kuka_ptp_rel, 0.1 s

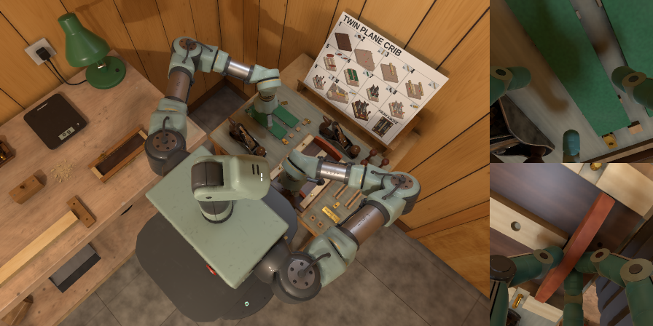R joints 82 14 -111 126 -143 95 88, 332 -24 56, 9 -1 -100, -100 0 -9, 9, tips 0 -17 146, 8 7 144, -8 7 144. L joints 81 46 -101 104 -127 89 34, 474 247 60, 0 0 -100, 100 1 0, 80, tips 0 48 147, 42 -24 147, -41 -24 147. Torso joints 428. Base. Camera -53 -159 1153, 28 27 -92, 70 -72 0

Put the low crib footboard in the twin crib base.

R: PTP_REL {A1 -0.19, A2 0.03, A3 -0.16, A4 -0.06, A5 -0.24, A6 -0.09, A7 0.04}
R: GRIP(0.0)
L: GRIP(80.3)
